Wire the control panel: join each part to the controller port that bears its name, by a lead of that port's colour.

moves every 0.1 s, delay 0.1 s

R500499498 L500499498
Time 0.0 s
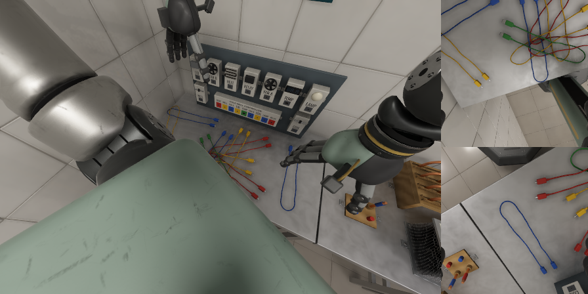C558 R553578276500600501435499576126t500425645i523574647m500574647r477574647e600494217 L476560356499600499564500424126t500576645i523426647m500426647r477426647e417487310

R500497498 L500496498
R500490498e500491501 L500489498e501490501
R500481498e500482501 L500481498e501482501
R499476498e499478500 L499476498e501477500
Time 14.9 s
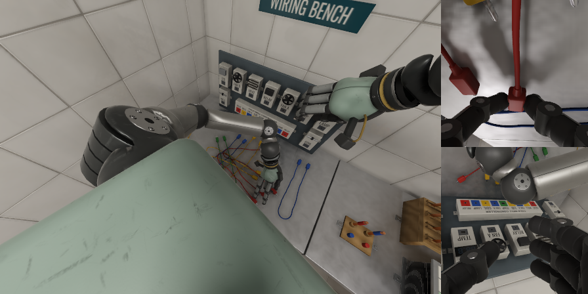C558 R557568316482581555408466520027t500477645i523521646m500521646r477521646e609503213 L561676298522586455584506553012t500517644i523408638m500488647r477418644e474603346

L498503498t500501500m500500499
L498502498t500503500i500511507m500498500
L499498498t500507500i500505503m500492500r500493496
L499492499t500507500i500500499m500491500r500489493
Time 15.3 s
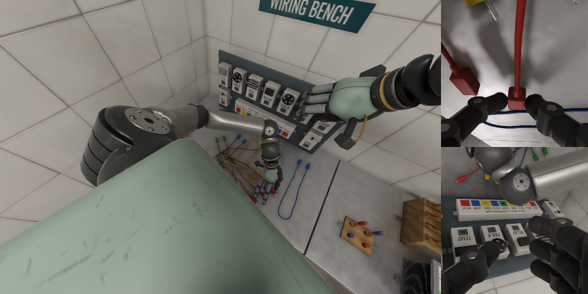C558 R557568316482581555408466520027t500477645i523521646m500521646r477521646e609503212 L561675298522587455585506553016t500520645i523410639m500486646r477418644e474602346

L496484504t500505500i500497498m500494500r500485490
L493478509t500501500i500487490r500486490
L490477515t500499500i500488491r500490492
L488482517i500491492r500493494
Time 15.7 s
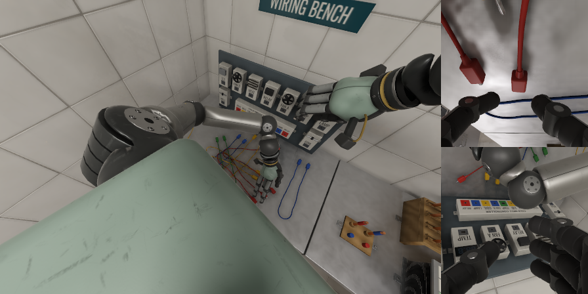C558 R557568316482581555408466520027t500477645i523521646m500521646r477521646e609503212 L559670300524587456584504554028t500525645i523407637m500479647r477405635e471600348

L491490512i500495495
Li500497498r500497497
Lr500496496
hold
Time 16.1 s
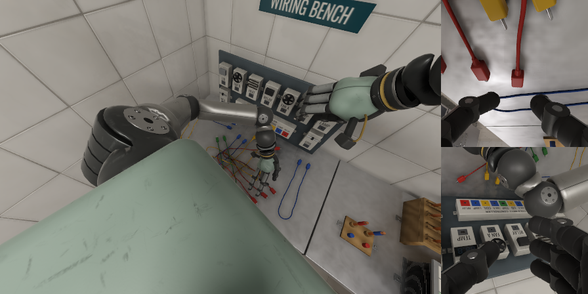C558 R557568316482581555408466520027t500477645i523521646m500521646r477521646e609503212 L556665305525587456584503554027t500524645i523398629m500479647r477401632e467597350

Lr500497498
hold
R502500496500499500500 L500496502500498500500r500496496
R509500491499496499500 L502490507500495500500r500498498
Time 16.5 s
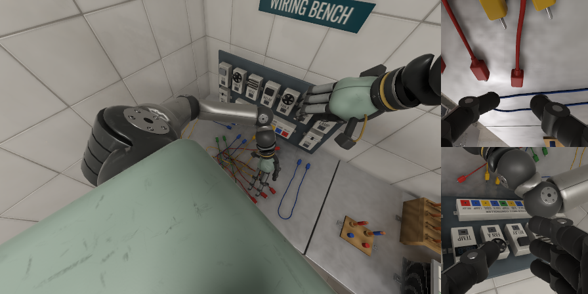C558 R557568316482581555408466520027t500477645i523521646m500521646r477521646e609503212 L556665305525587457584503554027t500524645i523398629m500479647r477400631e466597350

R518499485498494498500 L505483515500491500500
R526499480498492498500e509503477 L508476522500487500500
R533500475498489497500e510504471 L512473532500481500500
R539500470497486496500e509505468 L515474541500475500500
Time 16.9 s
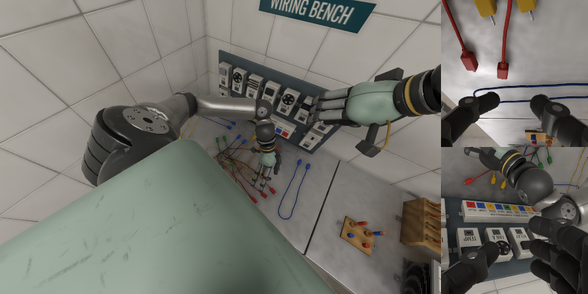C558 R566568310479583551406469511027t500477645i523521646m500521646r477521646e613505202 L559657313531587461574504567027t500524645i523398629m500479647r477398629e463592353

R544500467497485495500e507504467 L517481548500471499500
R545500466497485494500 L518492552500470499500
R542500469497486494500 L518504553500469500500
R535500474498488495500 L516516550500470500500
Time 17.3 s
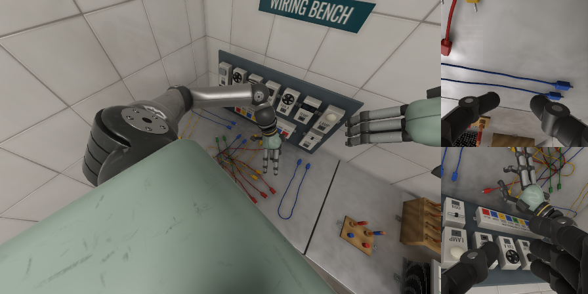C558 R583568298476587544403476493027t500477645i523521646m500521646r477521646e615506191 L566651333544586475544503590027t500524645i523398629m500479647r477398629e461590354

R527500480499491496500 L514524543500474500500
R519500484499494497500 L511528534501480500500
R511500490499496498500 L508526525501485500500
R504499495 L505521516501489500500
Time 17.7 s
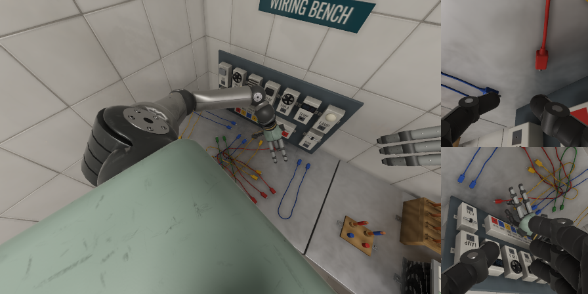C558 R596569288475589538404482479027t500477645i523521646m500521646r477521646e616507183 L573661354550587495504504600027t500524645i523398629m500479647r477398629e463594352

L503513509501494499500
hold
L499500499500499500500
hold
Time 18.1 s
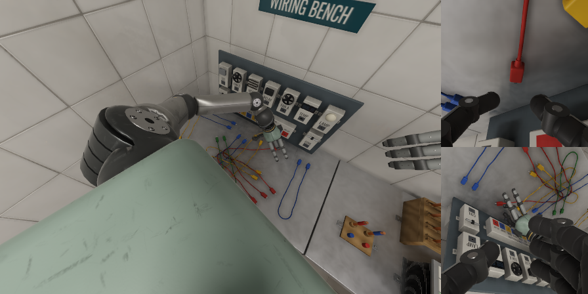C558 R597569288475589538404482478027t500477645i523521646m500521646r477521646e616506183 L574666358551586499496504600027t500524645i523398629m500479647r477398629e463596351

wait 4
R500499499
hold
R499500499
hold
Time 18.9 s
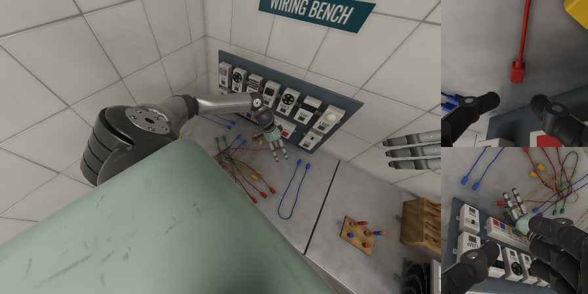C558 R597569288475589538404482479027t500477645i523521646m500521646r477521646e616506183 L574666358550586499495504600027t500524645i523398629m500479647r477398629e463596351

L500500499
L503506499500501500500
L506512500
L506517500501501500500
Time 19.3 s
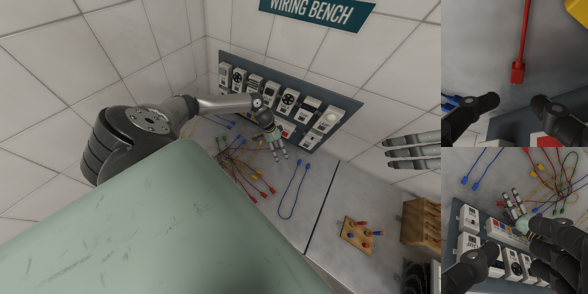C558 R597569288475589538404482479027t500477645i523521646m500521646r477521646e616506183 L575668358550586499496504600027t500524645i523398629m500479647r477398629e465597350

R500499499 L505520500501501500500
L502519499
L500514500t500499500m500502500
L499507499t500496500m500505500
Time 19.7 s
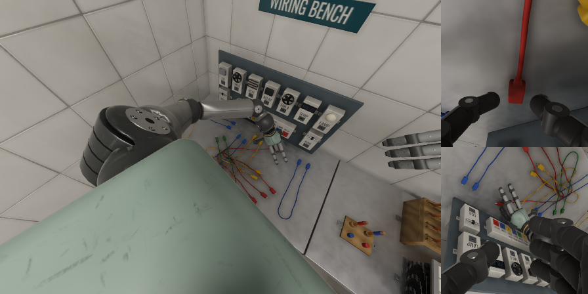C558 R597569288475589538404482479027t500477645i523521646m500521646r477521646e616506183 L577676358550587498497503600027t500524645i523398629m500479647r477398629e467600348

hold
L499503498t500496501m500505500
Lt500496500m500505500
Lt500496500m500505500
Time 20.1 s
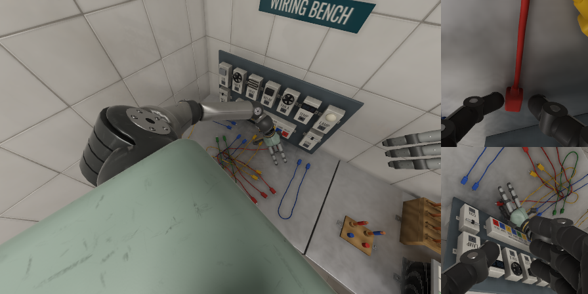C558 R597569288475589538404482479027t500477645i523521646m500521646r477521646e616506184 L577677359551586499497503600019t500521645i523398629m500484647r477398629e468600348

Lt500495500m500505500
L499502497m500505500
L499501497t500495500m500505500
L497500497t500493497m500511495r500501501
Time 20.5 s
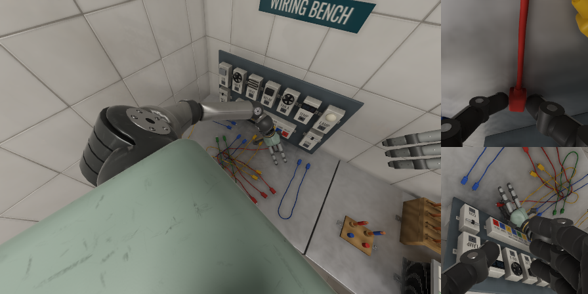C558 R597569288475589538404482479027t500477645i523521646m500521646r477521646e616506184 L577677359551586500497502600014t500519645i523398629m500488647r477398629e468600348

L493498497t500480490i500503502m500530482r500505504
L484496498t500469482i500506505m500544466r500506505
L477494499t500468481i500506505m500544465r500506505
L470493498t500475487i500506505m500538474r500506505
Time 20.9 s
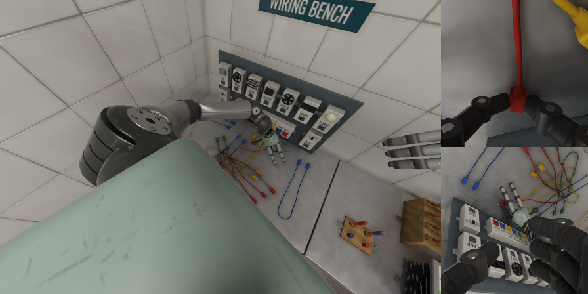C558 R597569288475589538404482479027t500477645i523521646m500521646r477521646e615506183 L574676358550586499497503600009t500517644i523400632m500490646r477401632e464599349

L467491498t500481491i500506505m500531481r500506505
L470488498t500487494i500507505m500524487r500507505
L477486499i500507505r500507504
L487490499r500505503
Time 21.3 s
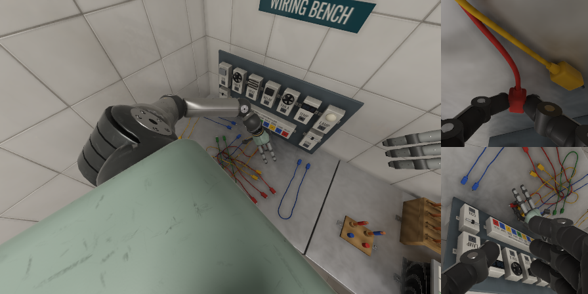C558 R597569288475589538404482479027t500477645i523521646m500521646r477521646e616506183 L560672357550586499497503600009t500517644i523408638m500490646r477409639e449594350

Lt500485494i500505503r500505503
Lr500507504
L500499499
Li500502501r500504502
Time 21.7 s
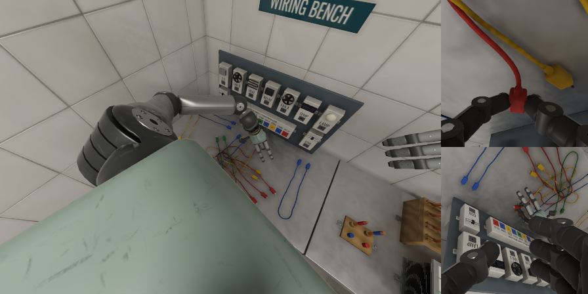C558 R597569288475589538404482479027t500477645i523521646m500521646r477521646e616506183 L558671357550586499497503600010t500517644i523414642m500490646r477416643e448594350

Li500503501r500502501e503497502
L501496498497497500500
L504493497494492499500i500503501r500502501
L508490495491486498500i500504502
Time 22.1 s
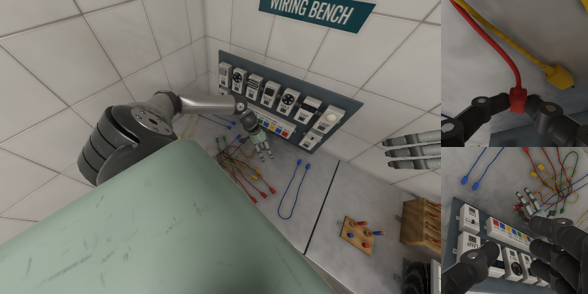C558 R597569288475589538404482479027t500477645i523521646m500521646r477521646e616506183 L559670357550586498494506600010t500517644i523417643m500490646r477419644e449593351

L510487493488481497500
L512484492485477495500t500483493i500504502m500526485
L513483491484475493500t500480491m500531481
L514482491484473491500t500476489m500535477
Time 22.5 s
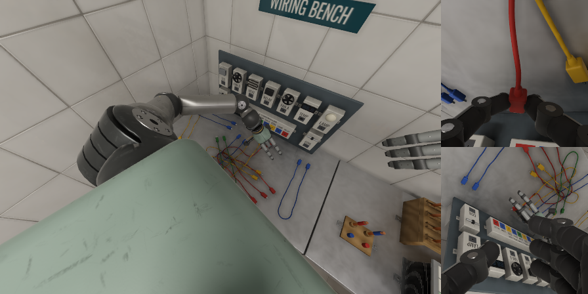C558 R597569288475589538404482479027t500477645i523521646m500521646r477521646e616506183 L563665355555584497469523592010t500517644i523421645m500490646r477420645e449595350

L514482492485473490500t500473486m500539472
L514485494488476490500t500470484m500542468
L514489498490479491500t500468481m500545462
L514497504493487493500
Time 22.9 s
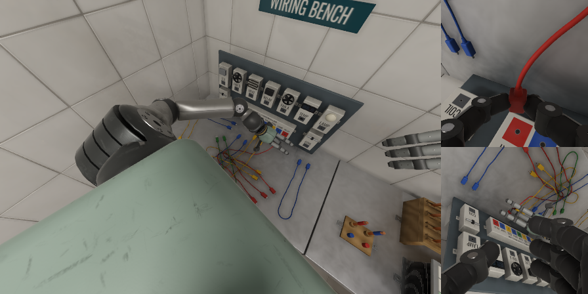C558 R597569288475589538404482479027t500477645i523521646m500521646r477521646e616506183 L569658352566575504442547567009t500517644i523422645m500490646r477420645e446599347

L513502510497493496500t500473486i500502501m500541470r500502500
L508503508t500479490i500504502m500534478r500504501
Lt500484494i500505502m500527485r500504502
Lt500487495i500502501m500524487r500504501
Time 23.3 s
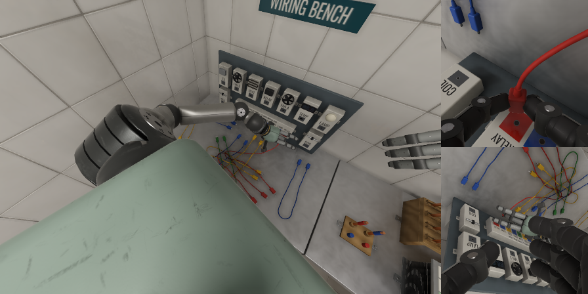C558 R597569288475589538404482479027t500477645i523521646m500521646r477521646e616506183 L575658355570571508437555555009t500516643i523423646m500490646r477422645e448602345

Li500500499r500501500
hold
Lt500485494i500497499r500497499
hold
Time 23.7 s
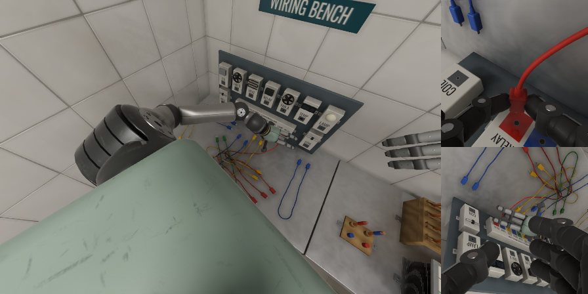C558 R597569288475589538404482479027t500477645i523521646m500521646r477521646e616506183 L575658355570571508438555556010t500518644i523425646m500490646r477425646e448602345

L501499501
L502498502
L503498503500499500500
L503499503
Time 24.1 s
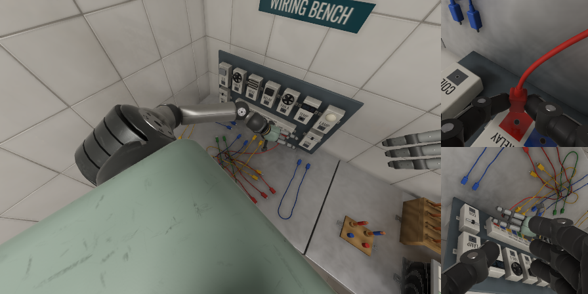C558 R597569288475589538404482479027t500477645i523521646m500521646r477521646e616506183 L576658357570571509437555555010t500518644i523423646m500490646r477423645e449602345

L503499503
L503499502
L502499503
L502499503500499500500
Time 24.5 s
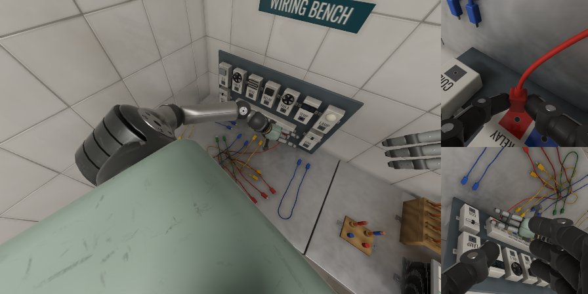C558 R597569288475589538404482479027t500477645i523521646m500521646r477521646e616506183 L577658358570571509437555555010t500518644i523423646m500490646r477423645e451603345

L502498503
L503498503
L503499503
L503499503
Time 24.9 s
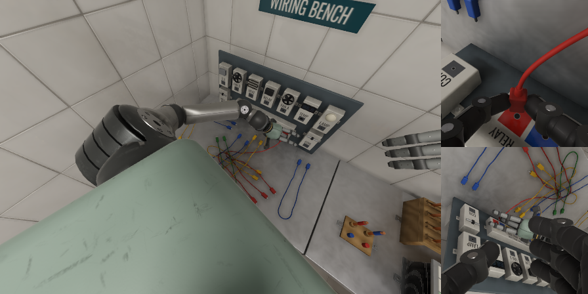C558 R597569288475589538404482479027t500477645i523521646m500521646r477521646e616506183 L578658360570571509437555555010t500518644i523423646m500490646r477423645e452603345

L502499503500499501500
L502499503
L503499503
L503499503
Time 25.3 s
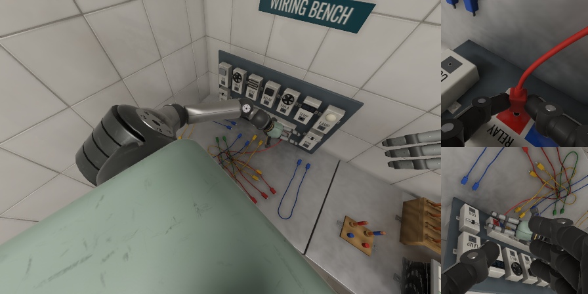C558 R597569288475589538404482479027t500477645i523521646m500521646r477521646e616506183 L580658362569572510436554554010t500518644i523423646m500490646r477423645e454603345

L503499503
L503499503
L503499503
L503499504
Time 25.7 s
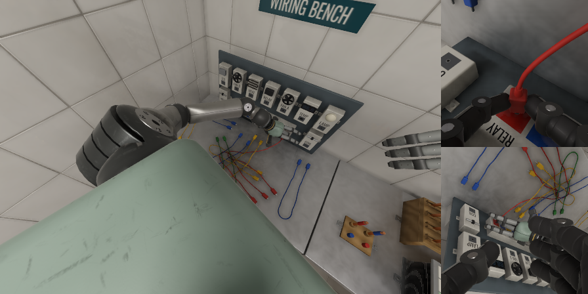C558 R597569288475589538404482479027t500477645i523521646m500521646r477521646e616506183 L581658363569572510436554554010t500518644i523423646m500490646r477423645e456603346

L504499504t500481492i500499499m500528484
L505499505t500478489m500532479
L506500506t500474487i500500499m500536475
L506500507t500471484m500540471
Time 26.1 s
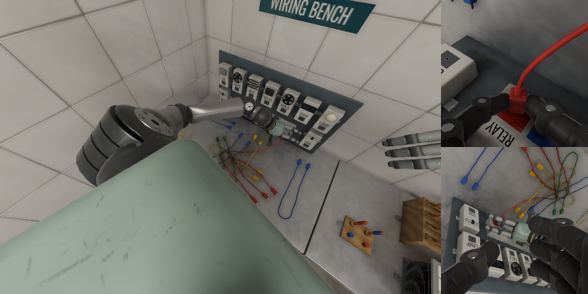C558 R597569288475589538404482479027t500477645i523521646m500521646r477521646e616506184 L582658365569572509436554554009t500517644i523422645m500490645r477423645e458603346

L506499507t500469482m500543467
L507499509501499499500t500467481m500544465
L507500507
L508500508t500468481m500545464
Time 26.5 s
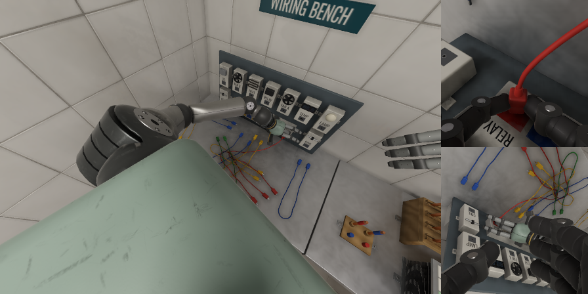C558 R597569289475589538404483479027t500477645i523521646m500521646r477521646e617507184 L584658366569572509436554554008t500517644i523423645m500490645r477423645e460603347

L510500510
L511500511
L502500500500499500500
hold
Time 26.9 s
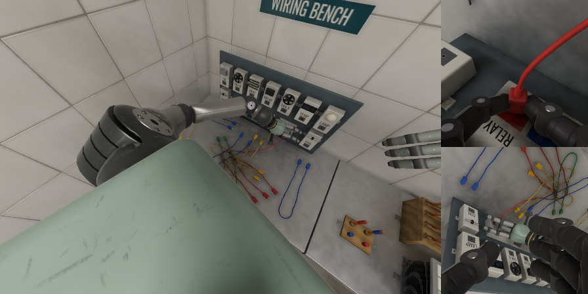C558 R598569289475589538404483479027t500477645i523521646m500521646r477521646e617507185 L584658367568572510435554554008t500517643i523423645m500491645r477423645e461603347

L503501500500500499500
hold
hold
hold
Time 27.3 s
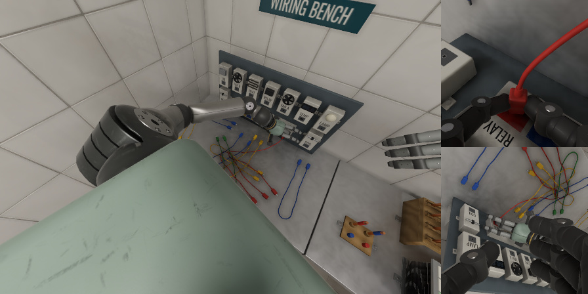C558 R597569289475589538404482479027t500477645i523521646m500521646r477521646e617506184 L583658366569572509436554554008t500517643i523423645m500491645r477423645e459603346

hold
L503500500
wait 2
L502500499t500475488m500536476
L502499499t500491497m500514494
Lt500501500m500501500
L501499498m500499500
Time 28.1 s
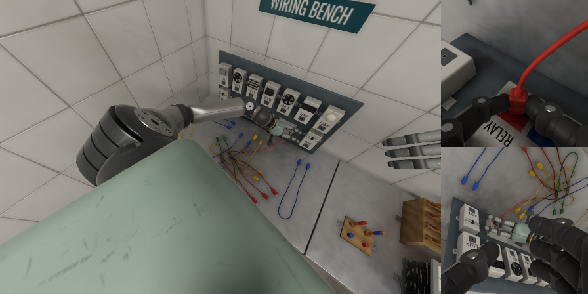C558 R597569288475589538404482479027t500477645i523521646m500521646r477521646e616506184 L583658365569572509436554554010t500518644i523423645m500490645r477423645e458603346

L500498498
L498497498m500501500
L494493497t500501500i500497499m500498500r500497499
L489489494501500500500t500505500i500493497m500493500r500493497
